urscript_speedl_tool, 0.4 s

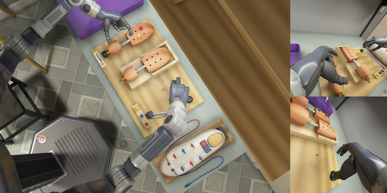R 148 1226 221, 20 96 18, 2 -19 98, 63, tips 15 8 124, 24 86 125, 6 86 125, -10 40 66, -21 39 60. L -94 1197 460, 33 58 -75, -92 0 -40, 59, tips 15 3 124, 15 -97 125, 6 -44 74, -10 -40 66, -21 -39 60. Base. Camera 1329, 1 99 16, 100 -1 0

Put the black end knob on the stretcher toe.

speedl(in_tool([-0.122, -0.042, 0.097, 0.10, 0.32, 0.39]), a=5) # right
rq_move(87) # right
set_thumb([0.000, 0.000, 0.000]) # right
set_index([0.000, 0.000, 0.000]) # right
set_middle([0.000, 0.000, 0.000]) # right
set_ring([0.000, 0.000, 0.000]) # right
set_little([0.000, 0.000, 0.000]) # right
speedl(in_tool([0.000, 0.000, 0.000, 0.00, 0.00, 0.00]), a=5) # left
rq_move(99) # left
set_thumb([0.000, 0.000, 0.000]) # left
set_index([0.000, 0.000, 0.000]) # left
set_middle([0.000, 0.000, 0.000]) # left
set_ring([0.000, 0.000, 0.000]) # left
set_little([0.000, 0.000, 0.000]) # left
set_base([0.000, 0.000, 0.000])
